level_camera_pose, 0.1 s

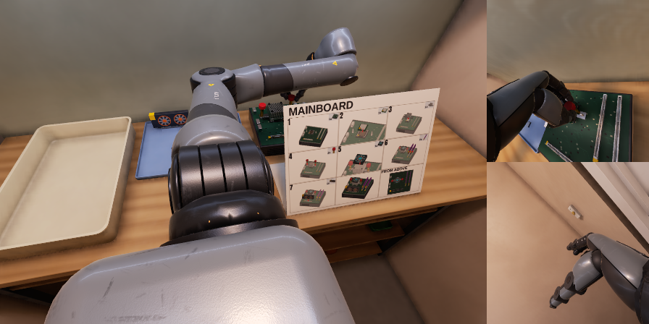R 511 173 -279, 66 4 75, 75 -8 -65, 96, tips 17 -13 122, 29 106 123, 6 107 125, -18 107 121. L 168 437 681, -1 100 1, 79 1 -61, 16, tips 17 -30 123, 25 -63 124, 6 -63 124, -14 -43 56. Head 79 49. Camera 579, 0 75 66, 100 0 0
R628543180566504575575492435096t500500500i500500500m500500500r500500500 L542609420499600501579501439016t500500500i500500500m500500500r500500500 E500500

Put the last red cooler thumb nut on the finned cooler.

L542610420500600501579501439002t501487496i499507498m500506498r500500501 E499500
